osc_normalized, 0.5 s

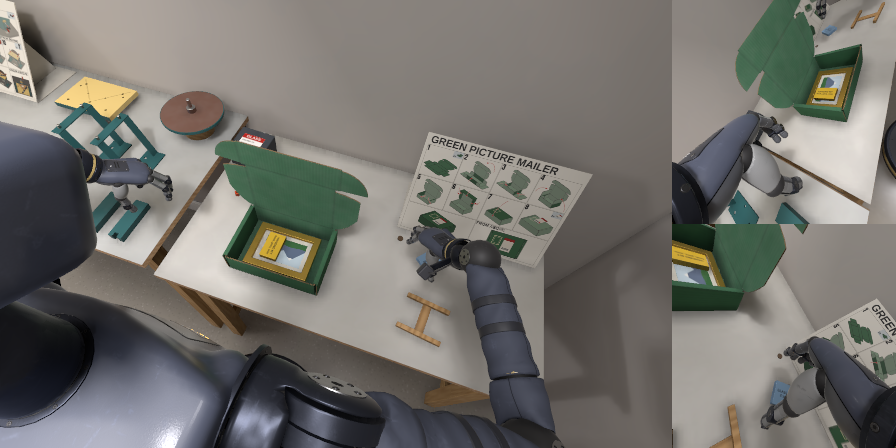R 507 -342 128, 0 0 -100, 79 62 0, 96, tips 15 -9 124, 21 102 125, 4 103 125, -13 104 121, -28 101 104. L 386 317 221, 0 0 -100, -76 65 0, 64, tips 15 -7 125, 23 -86 125, 6 -86 125, -10 -40 66, -22 -39 60. Base. Camera 81 -221 885, 51 13 -85, 32 -95 4

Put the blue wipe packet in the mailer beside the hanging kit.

[0.366, -0.271, -0.387, 0.011, 0.007, 0.231, -1.00, 0.000, 0.000, 0.000, 0.000, 0.000, 0.000, 0.000, 0.000, 0.000, 0.000, 0.000, 0.000, 0.000, 0.000, 0.000, 0.000, 0.000, 0.000, 0.000, 0.000, 0.000, -0.32, 0.000, 0.000, 0.000, 0.000, 0.000, 0.000, 0.000, 0.000, 0.000, 0.000, 0.000, 0.000, 0.000, 0.000, 0.000, 0.000, 0.000, 0.000]
